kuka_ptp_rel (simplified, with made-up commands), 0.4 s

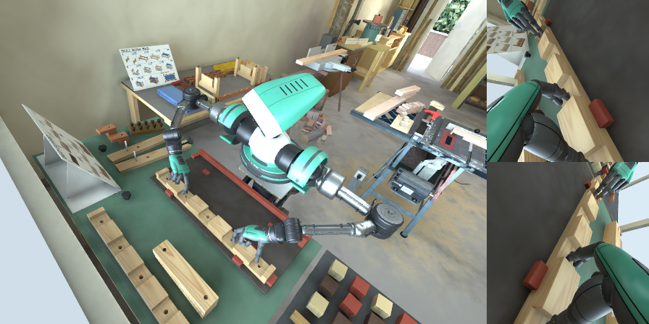R joints 89 92 -79 134 108 -49 -63, 414 -206 51, 37 1 -93, -1 100 0, 93, tips 15 -8 124, 24 101 126, 6 100 125, -10 40 65, -21 39 58. L joints 66 93 -55 134 109 -49 -63, 414 210 54, 36 0 -93, 1 100 0, 92, tips 15 7 124, 24 -100 125, 7 -100 126, -10 -40 64, -22 -40 58. Torso joints 162. Base. Camera 834 403 849, -63 -43 -65, -67 73 16

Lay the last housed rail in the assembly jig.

R: PTP_REL {A1 1.93, A2 -1.77, A3 2.77, A4 -1.80, A5 2.07, A6 -3.55, A7 1.44}
R: SET_little({little_x -0.7, little_y 0.2, little_z 0.9})
L: PTP_REL {A1 2.12, A2 -1.93, A3 2.80, A4 -1.97, A5 1.67, A6 -4.30, A7 1.41}
L: GRIP(92.9)
L: SET_ring({ring_x 0.0, ring_y 0.0, ring_z 2.0})
L: SET_little({little_x -0.2, little_y 0.1, little_z 1.4})
